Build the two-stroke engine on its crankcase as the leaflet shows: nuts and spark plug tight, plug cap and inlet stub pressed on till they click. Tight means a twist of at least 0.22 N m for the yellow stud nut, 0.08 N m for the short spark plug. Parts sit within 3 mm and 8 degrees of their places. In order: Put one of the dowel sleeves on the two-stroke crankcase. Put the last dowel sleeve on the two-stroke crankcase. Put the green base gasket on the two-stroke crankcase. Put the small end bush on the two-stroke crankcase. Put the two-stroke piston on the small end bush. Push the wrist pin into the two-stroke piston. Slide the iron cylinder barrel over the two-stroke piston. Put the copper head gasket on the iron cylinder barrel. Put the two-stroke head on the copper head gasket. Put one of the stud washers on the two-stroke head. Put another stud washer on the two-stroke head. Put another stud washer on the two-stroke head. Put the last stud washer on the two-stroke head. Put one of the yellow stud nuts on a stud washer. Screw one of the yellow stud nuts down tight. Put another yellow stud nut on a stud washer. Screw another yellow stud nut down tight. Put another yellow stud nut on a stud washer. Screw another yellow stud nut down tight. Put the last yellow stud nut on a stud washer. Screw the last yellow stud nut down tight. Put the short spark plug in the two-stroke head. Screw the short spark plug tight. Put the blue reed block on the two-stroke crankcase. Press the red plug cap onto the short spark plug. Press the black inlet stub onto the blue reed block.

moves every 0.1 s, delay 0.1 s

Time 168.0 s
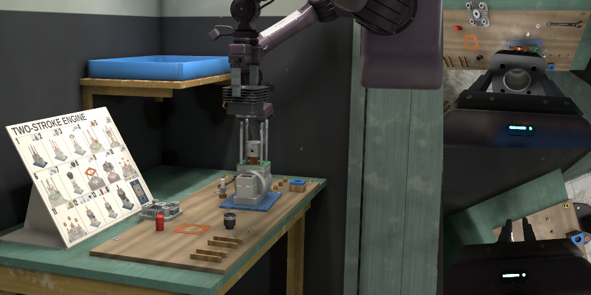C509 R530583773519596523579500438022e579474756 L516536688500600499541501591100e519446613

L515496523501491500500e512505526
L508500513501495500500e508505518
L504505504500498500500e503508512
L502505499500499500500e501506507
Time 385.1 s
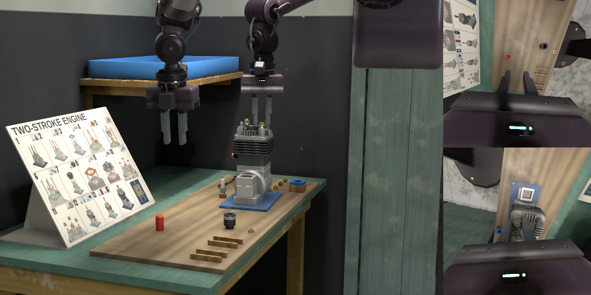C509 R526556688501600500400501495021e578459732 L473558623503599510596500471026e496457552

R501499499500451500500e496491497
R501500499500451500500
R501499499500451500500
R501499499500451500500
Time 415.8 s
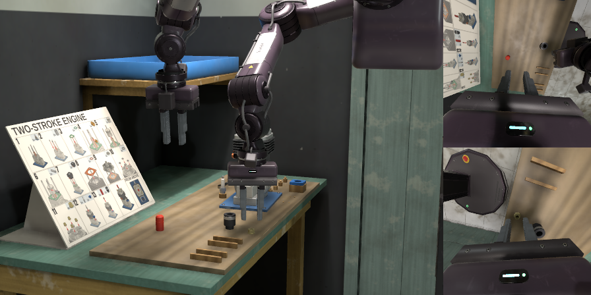C509 R517602621500600500400500499025e538489678 L473558622503599511596500471026e496457552

R501503500500483500500
R501505500500478500500e500503496
R500506500500477500500e501506497
R501509501500481500500e502509497
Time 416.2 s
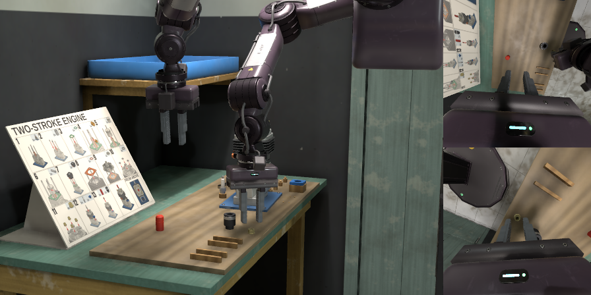C509 R517604621500600500403500477025e537489677 L473558622503599511596500471026e496457552

R501512500500488500500e504513497
R501511500500494500500e503511496
R501507500500498501475e502507498
R501503501
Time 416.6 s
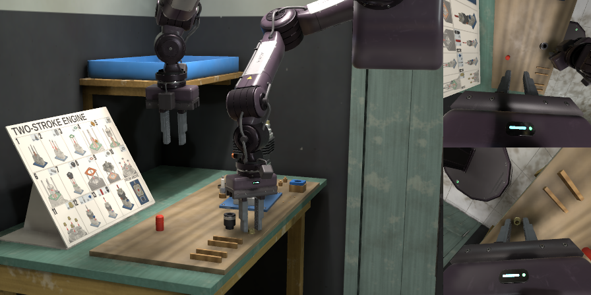C509 R517609621500600500409501458025e539494676 L473558622503599511596500471026e496457552

hold
R501499501
hold
hold
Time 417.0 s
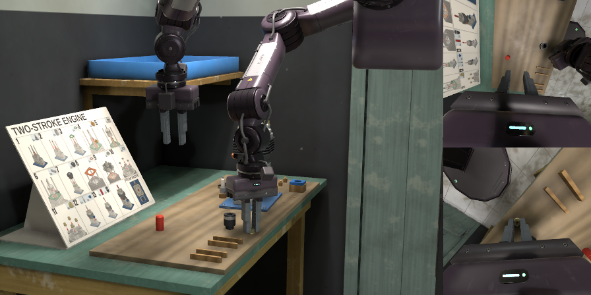C509 R517610621500600500409500458012e539495676 L473558622503599511596500471026e496457552

hold
hold
hold
R502489501
R502479502500499500500
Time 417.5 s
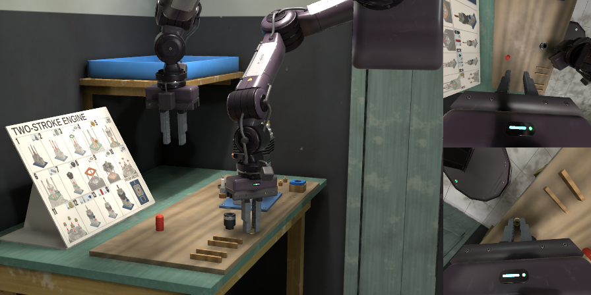C509 R517609621500600500409500458012e539495676 L473558622503599511596500471026e496457552

R501474508500495500500
R500472517500490499500
R499467529500484499500
R499463538500478500500e503460533
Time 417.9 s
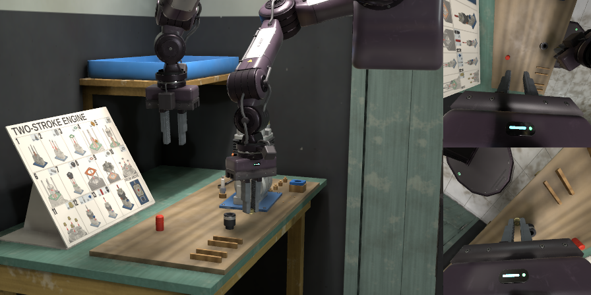C509 R516599625500600500413500451012e538487682 L473558622503599511596500471026e496457552

R499460543500475500500
R499458544500475499500
R499458545500474499500
R499458545500474500500
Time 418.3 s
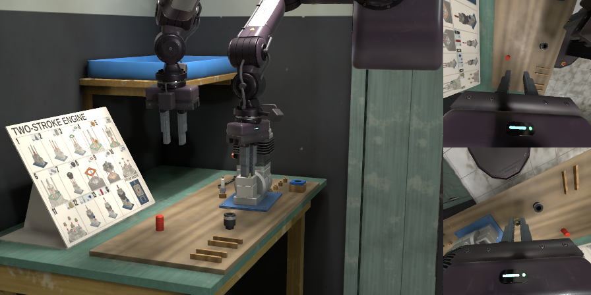C509 R515579646500600500440500420012e541469698 L473558622503599511596500471026e496457552

R499458544500474500500
R499458545500474500500e527462523
R499461548500474500500
R498466549500473500500e532480524
